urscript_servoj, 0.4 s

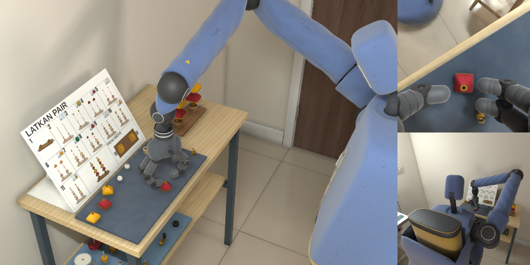R joints 117 10 -112 108 -65 20 132, 662 99 809, 0 1 -100, 58 81 1, 35, tips 0 -30 159, 15 28 160, -15 28 160. Torso joints 465. Base. Camera -3 1176 1945, 36 -71 -60, -89 -46 1
servoj([2.0488, 0.1820, -1.9616, 1.8843, -1.1370, 0.3514, 2.3070])
rq_move(196)
set_thumb([0.000, -0.030, 0.159])
set_index([0.015, 0.028, 0.160])
set_middle([-0.015, 0.028, 0.160])
set_torso([0.465])
set_base([0.000, 0.000, 0.0000])

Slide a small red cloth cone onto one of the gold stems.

servoj([2.0164, 0.1736, -1.9850, 1.8877, -1.1142, 0.3093, 2.3175])
set_base([0.000, 0.000, -0.0002])
